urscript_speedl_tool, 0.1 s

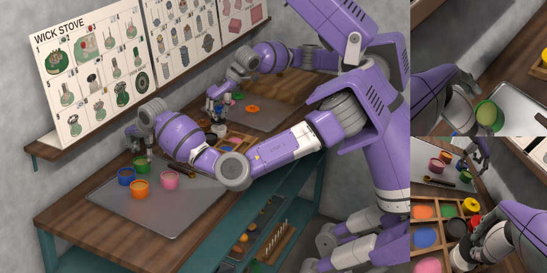R 51 831 1558, 1 100 0, -96 0 -29, 7, tips 15 35 124, 24 58 125, 7 57 125, -10 42 56. L -194 859 1357, 0 100 1, 62 0 -78, 62, tips 15 -8 125, 24 -85 126, 6 -86 126, -10 -40 66. Base. Camera 924, 0 51 86, 100 -1 0

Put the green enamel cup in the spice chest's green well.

speedl(in_tool([0.099, 0.106, 0.029, 0.00, 0.00, 0.00]), a=5) # right
rq_move(255) # right
set_thumb([0.000, 0.000, 0.000]) # right
set_index([0.000, 0.000, 0.000]) # right
set_middle([0.000, 0.000, 0.000]) # right
set_ring([0.000, 0.000, 0.000]) # right
speedl(in_tool([0.000, 0.000, 0.000, 0.00, 0.00, 0.00]), a=5) # left
rq_move(89) # left
set_thumb([0.000, 0.000, 0.000]) # left
set_index([0.000, 0.000, 0.000]) # left
set_middle([0.000, 0.000, 0.000]) # left
set_ring([0.000, 0.000, 0.000]) # left
set_base([0.000, 0.000, 0.00])
